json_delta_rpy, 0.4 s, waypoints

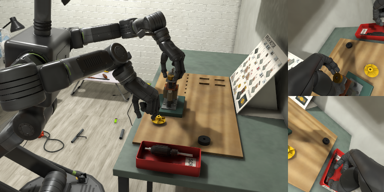R 457 -280 134, 0 -1 -100, 98 -20 0, 17, tips 15 24 125, 15 70 125, 6 43 74, -10 40 66, -21 39 59. L 553 -42 179, 0 0 -100, -75 66 0, 32, tips 18 -22 124, 22 -70 125, 7 -69 125, -10 -42 57, -22 -41 52. Base. Camera 452 -1084 601, 0 90 -44, 100 1 2

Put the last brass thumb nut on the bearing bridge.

{"right": {"position": {"x": 0.0, "y": 0.0, "z": 0.1}, "thumb": {"thumb_x": 0.1, "thumb_y": 0.0, "thumb_z": -0.8}, "index": {"index_x": -0.1, "index_y": -0.1, "index_z": 0.0}, "middle": {"middle_x": -0.3, "middle_y": 0.2, "middle_z": -0.5}, "ring": {"ring_x": 0.0, "ring_y": 0.0, "ring_z": 0.1}, "little": {"little_x": 0.4, "little_y": 0.2, "little_z": -0.2}}, "left": {"position": {"x": 0.5, "y": -0.1, "z": 8.7}, "grip": 0.37, "thumb": {"thumb_x": -2.8, "thumb_y": 1.8, "thumb_z": 0.2}, "index": {"index_x": 1.0, "index_y": -2.0, "index_z": 0.0}, "middle": {"middle_x": 0.0, "middle_y": -3.0, "middle_z": 0.0}, "ring": {"ring_x": -0.1, "ring_y": 1.3, "ring_z": 6.5}, "little": {"little_x": 0.5, "little_y": 1.2, "little_z": 5.9}}}
